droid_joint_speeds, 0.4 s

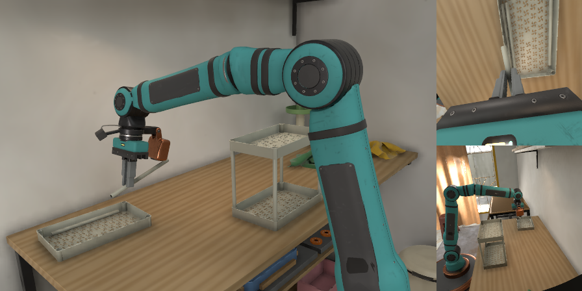R joints 5 9 95 12 76 93, 749 -13 151, 2 20 -98, 98 -19 -2, 11. Base. Camera -16 685 518, 53 -81 -26, -84 -54 -4

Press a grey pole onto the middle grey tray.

[0.14, -0.21, 0.01, -0.40, 0.24, 0.02, 1.00, 0.000, 0.000, 0.000]
